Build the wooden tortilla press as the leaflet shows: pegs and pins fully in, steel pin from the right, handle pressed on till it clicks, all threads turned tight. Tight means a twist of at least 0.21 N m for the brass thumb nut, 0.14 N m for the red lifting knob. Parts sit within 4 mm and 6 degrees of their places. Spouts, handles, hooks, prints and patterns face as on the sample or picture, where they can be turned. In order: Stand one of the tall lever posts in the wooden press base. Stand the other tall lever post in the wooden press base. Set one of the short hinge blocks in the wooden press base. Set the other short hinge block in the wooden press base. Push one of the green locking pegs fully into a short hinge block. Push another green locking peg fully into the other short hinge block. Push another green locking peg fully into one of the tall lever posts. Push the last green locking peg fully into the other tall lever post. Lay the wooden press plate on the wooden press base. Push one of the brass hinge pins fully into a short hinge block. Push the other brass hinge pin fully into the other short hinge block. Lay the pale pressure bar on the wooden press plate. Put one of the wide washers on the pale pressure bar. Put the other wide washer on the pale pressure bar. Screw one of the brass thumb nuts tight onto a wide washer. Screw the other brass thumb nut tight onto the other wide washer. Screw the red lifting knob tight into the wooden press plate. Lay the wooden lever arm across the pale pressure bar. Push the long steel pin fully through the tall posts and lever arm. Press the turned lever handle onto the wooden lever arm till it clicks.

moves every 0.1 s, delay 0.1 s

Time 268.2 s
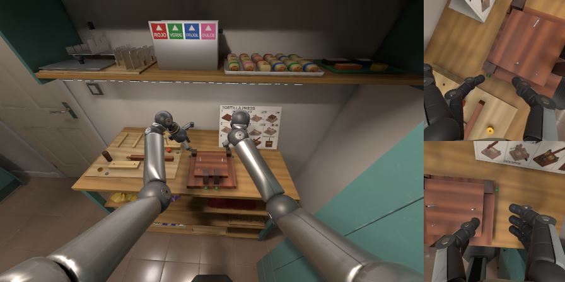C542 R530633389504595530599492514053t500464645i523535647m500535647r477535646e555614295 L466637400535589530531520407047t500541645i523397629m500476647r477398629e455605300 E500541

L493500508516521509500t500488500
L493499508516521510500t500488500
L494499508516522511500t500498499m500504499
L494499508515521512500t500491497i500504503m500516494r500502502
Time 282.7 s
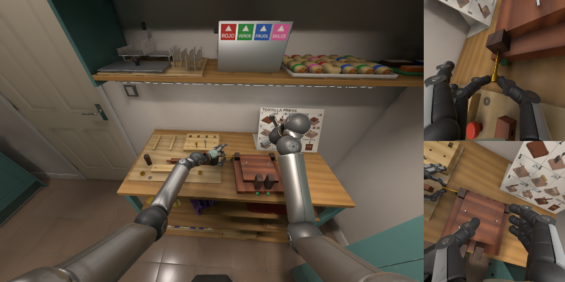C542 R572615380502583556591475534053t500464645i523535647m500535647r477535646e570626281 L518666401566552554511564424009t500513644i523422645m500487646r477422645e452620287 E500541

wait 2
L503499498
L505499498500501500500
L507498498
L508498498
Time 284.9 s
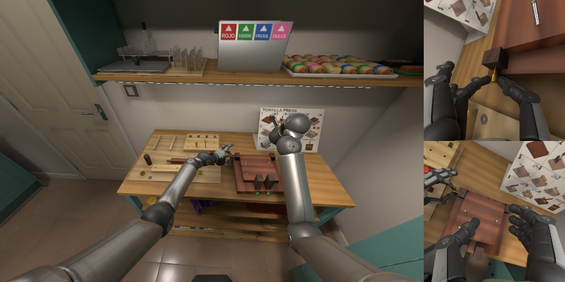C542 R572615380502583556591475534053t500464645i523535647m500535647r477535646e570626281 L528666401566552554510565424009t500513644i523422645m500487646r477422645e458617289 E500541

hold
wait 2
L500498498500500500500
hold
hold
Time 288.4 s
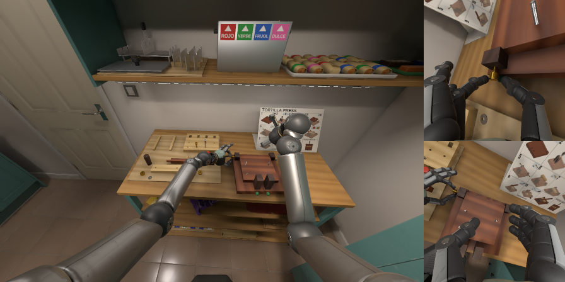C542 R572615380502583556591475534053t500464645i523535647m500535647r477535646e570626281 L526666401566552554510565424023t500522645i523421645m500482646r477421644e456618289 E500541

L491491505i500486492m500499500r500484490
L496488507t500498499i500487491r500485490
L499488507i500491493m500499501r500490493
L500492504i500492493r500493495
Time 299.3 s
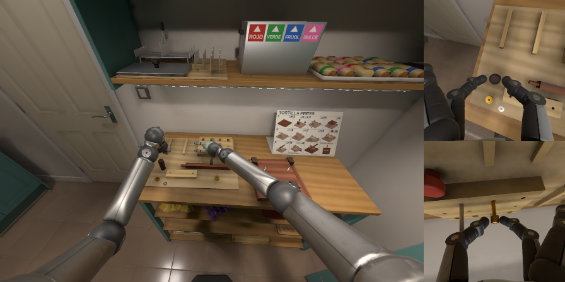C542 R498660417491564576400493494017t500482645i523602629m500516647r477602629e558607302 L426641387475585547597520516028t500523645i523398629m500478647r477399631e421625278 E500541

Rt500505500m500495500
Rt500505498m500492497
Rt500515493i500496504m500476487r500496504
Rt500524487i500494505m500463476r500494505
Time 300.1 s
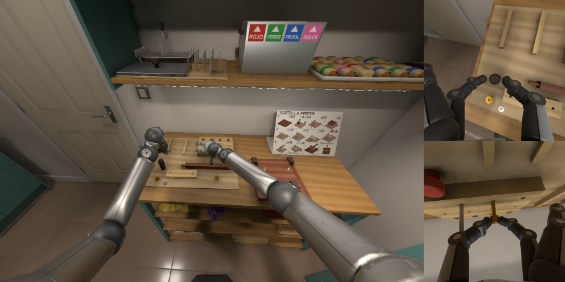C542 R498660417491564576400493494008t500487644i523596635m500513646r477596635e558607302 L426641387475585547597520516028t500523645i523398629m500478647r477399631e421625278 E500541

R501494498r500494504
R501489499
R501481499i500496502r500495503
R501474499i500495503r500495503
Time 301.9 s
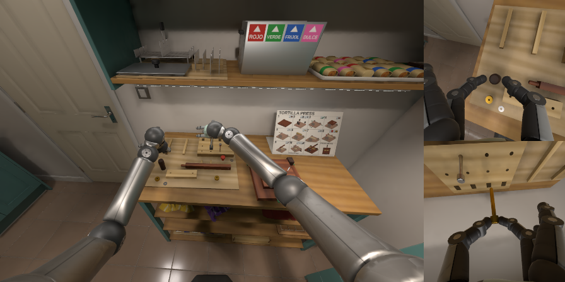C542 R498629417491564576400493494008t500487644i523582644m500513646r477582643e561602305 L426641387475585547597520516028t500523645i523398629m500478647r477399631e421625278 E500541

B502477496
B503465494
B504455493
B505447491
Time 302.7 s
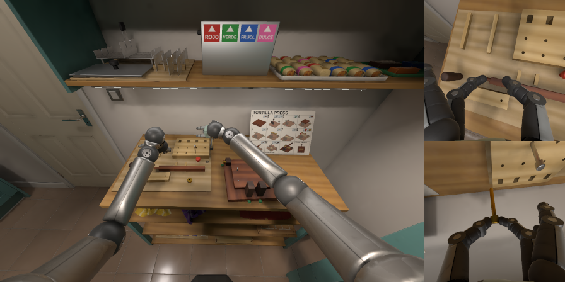C542 R498630417491564576400493494008t500487644i523582644m500513646r477582644e558602305 L427641387475585547597520515028t500523645i523398629m500478647r477399631e417625277 E500541

B505438489
B504442490
B504449491
B503459493
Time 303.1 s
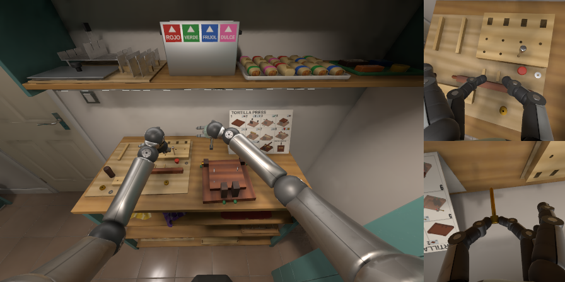C542 R497630417491564576400493494008t500487644i523582644m500513646r477582644e557602305 L426641387475585547597520515028t500523645i523398629m500478647r477399631e417625277 E500541

R498498498 B503470495
B502481496
B501492498
hold
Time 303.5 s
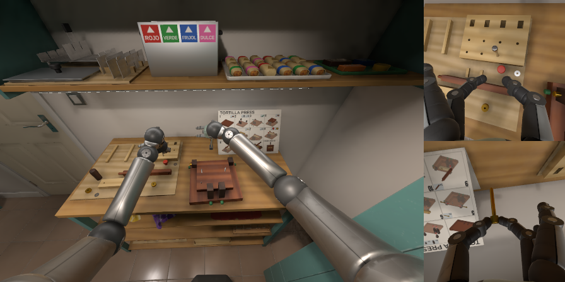C542 R497629417491564576400493494008t500487644i523582644m500513646r477582644e559602305 L425640387474585547597521516028t500523645i523398629m500478647r477399631e419625278 E500541

hold
hold
hold
hold
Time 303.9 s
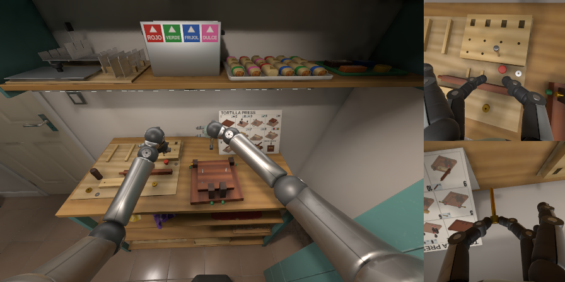C542 R498629417491564576400493494008t500487644i523582644m500513646r477582644e562602305 L426641387475585547597520516028t500523645i523398629m500478647r477399631e422625278 E500541

hold
hold
hold
R508498502498499502500
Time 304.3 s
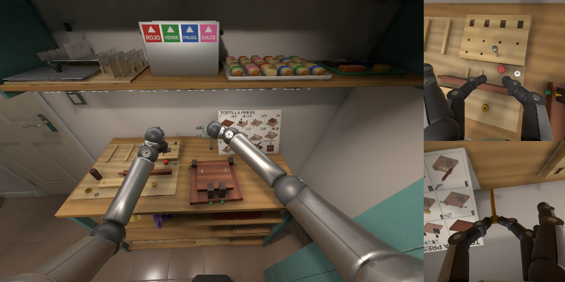C542 R498629417491564576400493494008t500487644i523582644m500513646r477582644e561602305 L426641387475585547597520516028t500523645i523398629m500478647r477399631e421625278 E500541

R519498504495499504500
R531499501492502511500
R540499496490505518500
R545499492487506519500
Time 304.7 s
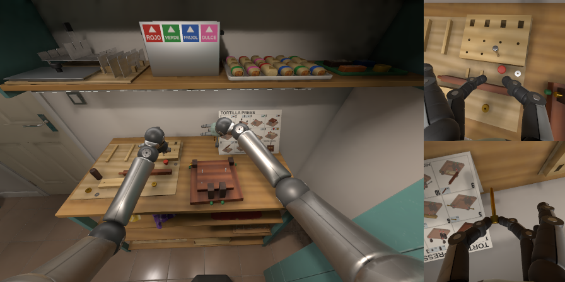C542 R507629418485569570402481497008t500487644i523582644m500513646r477582644e563603304 L426641387475585547597520516028t500523645i523398629m500478647r477399631e421625278 E500541

R546498490485507517500
R545499487483508512500
R543499485481509508500
R542498483481511507500
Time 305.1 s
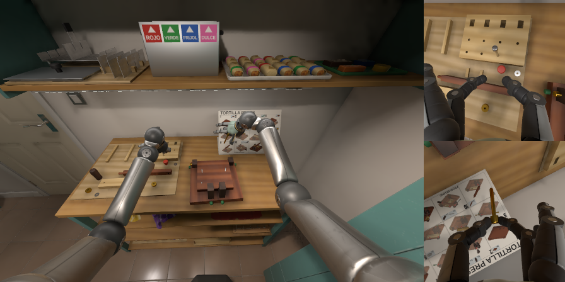C542 R527630414475579556409461514008t500487644i523582644m500513646r477582644e562606302 L426641387475585547597520516028t500523645i523398629m500478647r477399631e421625278 E500541

R541499480481513508500
R535506478483515513500e490491506
R530513478485518519500e483504497
R524527477487521526500e482514490
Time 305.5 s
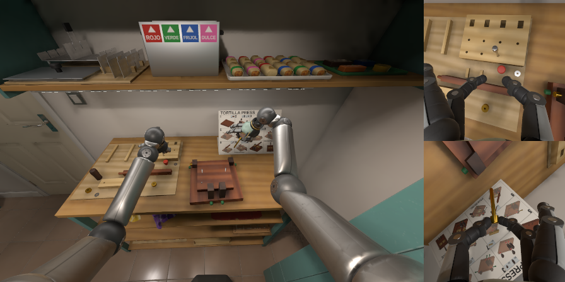C542 R543632405470587539422454543008t500487644i523582644m500513646r477582644e558601306 L426641387475585547597520516028t500523645i523398629m500478647r477399631e421625278 E500541

R518537477488522530500e489516488
R516542478487522532500e497514490
R515543479486520531500e505511492
R513542484484516524500t500524487m500459472r500499500e519508495
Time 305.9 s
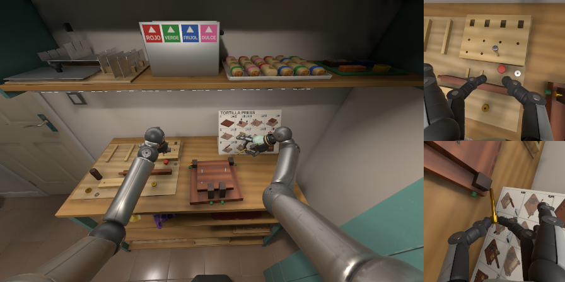C542 R551649397445575537466439572008t500487644i523582644m500513646r477582644e552607301 L426641387475585547597520516028t500523645i523398629m500478647r477399631e421625278 E500541

R512537491483511516500
R508530495485507510500r500498501
R504519497490504506500r500497501
R501508498495502502500
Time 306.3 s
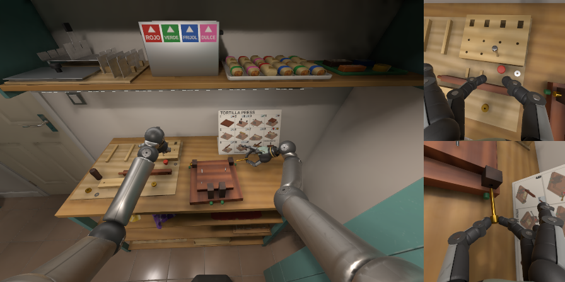C542 R554664393433568529490452587008t500487644i523582644m500513646r477581644e561609300 L426641387475585547597520515028t500523645i523398629m500478647r477399631e420625278 E500541

hold
R499498498
hold
hold
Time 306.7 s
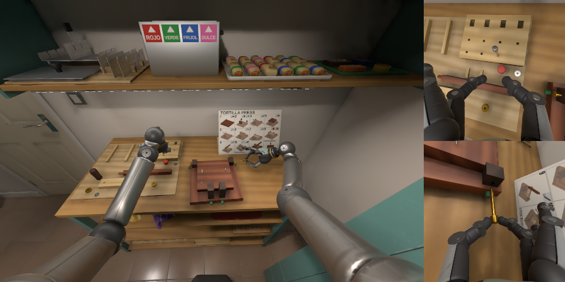C542 R555665393433569528491455589008t500487644i523582644m500513646r477578645e564609300 L426641387475585547597520516028t500523645i523398629m500478647r477399631e421625278 E500541

hold
hold
R499498498
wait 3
R497499499499502502500
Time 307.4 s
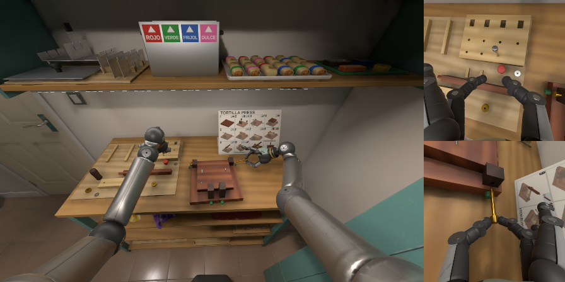C542 R554665393433569528491455589008t500487644i523582644m500513646r477578645e563609300 L426641387475585547597520516028t500523645i523398629m500478647r477399631e421625278 E500541

R494501499498503503500
R493502498497503502500
R493502498497502502500
hold
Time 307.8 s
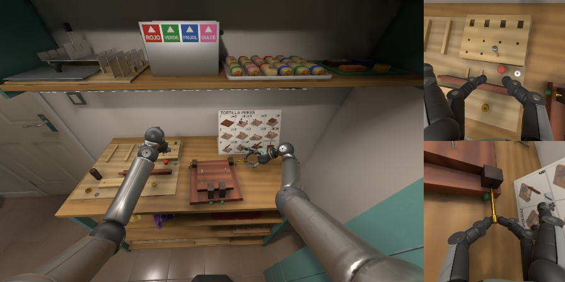C542 R552666393432568529495457590008t500487644i523582644m500513646r477578645e562609300 L426641387475585547597520516028t500523645i523398629m500478647r477399631e421625278 E500541

hold
hold
R499498498
R497498498500501501500
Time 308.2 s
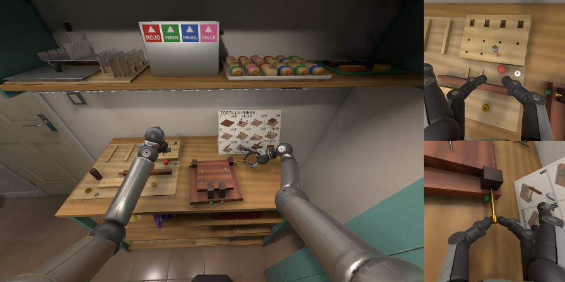C542 R551666393432567528497458591008t500487644i523582644m500513646r477578645e562609300 L426641387475585547597520516028t500523645i523398629m500478647r477399631e421625278 E500541

R496498498
R496498498500500501500
R496498498
R495498498
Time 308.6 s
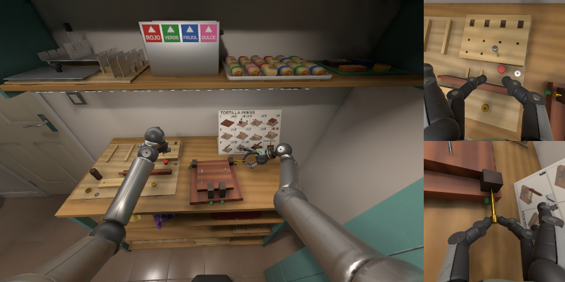C542 R550666393431566528498459591008t500487644i523582644m500513646r477578645e561610300 L426641387475585547597520516028t500523645i523398629m500478647r477399631e421625278 E500541

R494499498
R492499498
R491498498
R499498498500500500500
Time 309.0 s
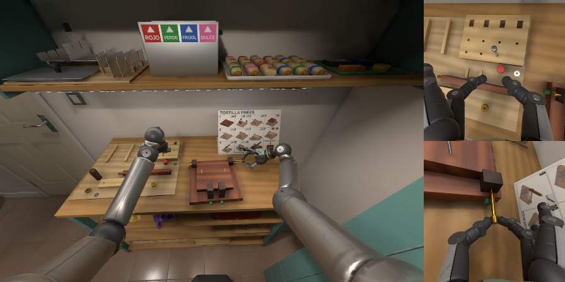C542 R549666393431567529498459591008t500487644i523582644m500513646r477578645e560610299 L426641387475585547597520516028t500523645i523398629m500478647r477399631e420625278 E500541

hold
hold
hold
hold
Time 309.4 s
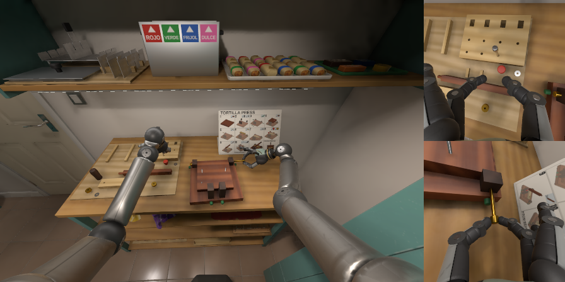C542 R550666393431567529498459591008t500487644i523582644m500513646r477578645e561610299 L426641387475585547597520516028t500523645i523398629m500478647r477399631e420625278 E500541

hold
R496499499500499500500
R495499499
R495498498
hold
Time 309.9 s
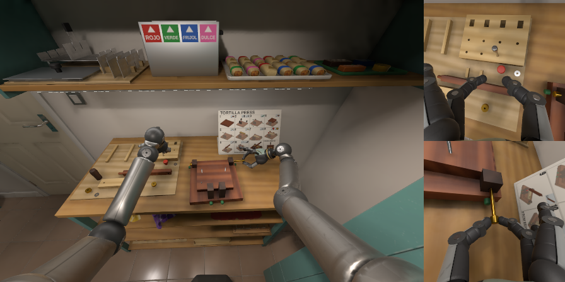C542 R550666393431567528498459591008t500487644i523582644m500513646r477578645e561610300 L426641387475585547597520516028t500523645i523398629m500478647r477399631e420625278 E500541

hold
hold
R494499498
R493499498
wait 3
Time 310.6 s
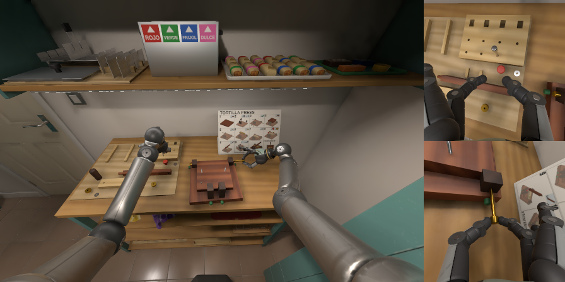C542 R549666393431567528498459591008t500487644i523582644m500513646r477578645e560610299 L426640387475585547597520516028t500523645i523398629m500478647r477399631e420625278 E500541

R496498498
R499499499
R501499499
R503499499
hold
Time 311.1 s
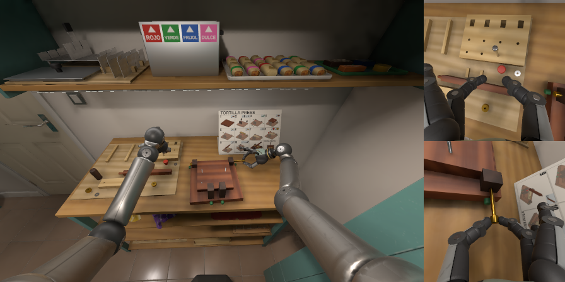C542 R550667393431567528497459591008t500487644i523582644m500513646r477578645e562609300 L426641387475585547597520516028t500523645i523398629m500478647r477399631e421625278 E500541

hold
hold
hold
hold
R501498497
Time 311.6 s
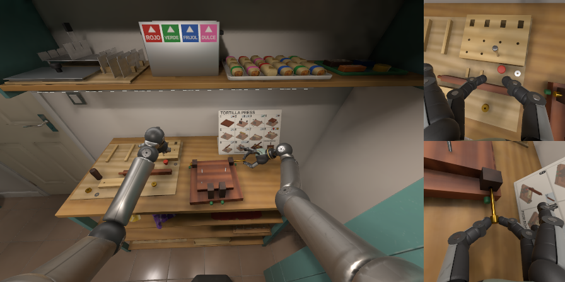C542 R551667394431567528497459591008t500487644i523582644m500513646r477578645e562609300 L426641387475585547597520516028t500523645i523398629m500478647r477399631e421625278 E500541

hold
hold
hold
R500499498501500500500
hold
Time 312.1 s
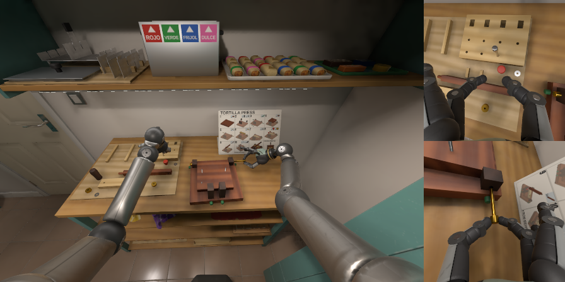C542 R551667393431567528497459591008t500487644i523582644m500513646r477578645e562609300 L426641387475585547597520516028t500523645i523398629m500478647r477399631e421625278 E500541

hold
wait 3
R499497499
hold
hold
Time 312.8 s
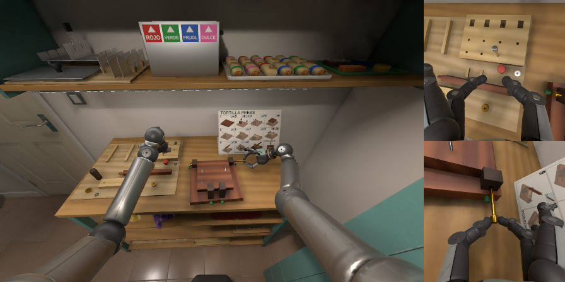C542 R551666393431566529497458591008t500487644i523582644m500513646r477578645e562610300 L426641387475585547597520516028t500523645i523398629m500478647r477399631e421625278 E500541

hold
R499499498
R498499498500499501500
R497499498
R497499498
R496499497
